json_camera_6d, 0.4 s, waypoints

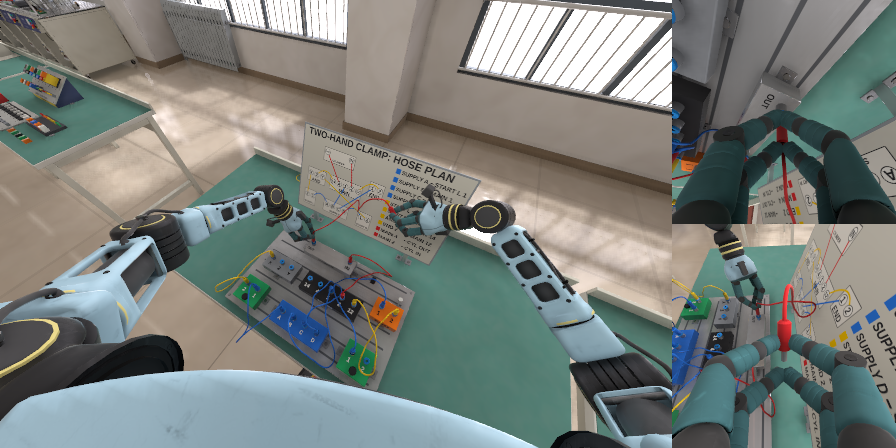R 171 -16 619, -66 -1 75, 57 -67 49, 5, tips 19 -10 130, 19 11 130, -19 5 130, -19 -5 130. L -103 39 810, 42 54 73, 1 -81 59, 0, tips 18 2 130, 19 -6 133, -19 -8 132, -19 6 133. Base. Camera 767, 0 -59 -81
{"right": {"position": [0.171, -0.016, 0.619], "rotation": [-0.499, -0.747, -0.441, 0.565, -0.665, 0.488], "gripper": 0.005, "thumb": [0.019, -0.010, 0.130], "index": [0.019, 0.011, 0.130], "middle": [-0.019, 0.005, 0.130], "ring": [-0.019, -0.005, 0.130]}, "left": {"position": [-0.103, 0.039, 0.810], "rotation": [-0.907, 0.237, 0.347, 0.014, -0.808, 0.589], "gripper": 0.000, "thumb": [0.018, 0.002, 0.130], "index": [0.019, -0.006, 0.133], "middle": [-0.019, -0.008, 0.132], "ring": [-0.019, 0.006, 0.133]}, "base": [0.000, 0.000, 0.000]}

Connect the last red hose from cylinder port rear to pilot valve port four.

{"right": {"position": [0.171, -0.016, 0.619], "rotation": [-0.499, -0.746, -0.441, 0.565, -0.665, 0.488], "gripper": 0.000, "thumb": [0.019, 0.006, 0.122], "index": [0.020, -0.016, 0.114], "middle": [-0.019, -0.018, 0.115], "ring": [-0.019, 0.019, 0.114]}, "left": {"position": [-0.103, 0.044, 0.811], "rotation": [-0.908, 0.237, 0.346, 0.014, -0.808, 0.589], "gripper": 0.000, "thumb": [0.018, -0.030, 0.105], "index": [0.019, 0.041, 0.085], "middle": [-0.019, 0.039, 0.086], "ring": [-0.019, -0.041, 0.085]}, "base": [0.000, 0.000, 0.000]}
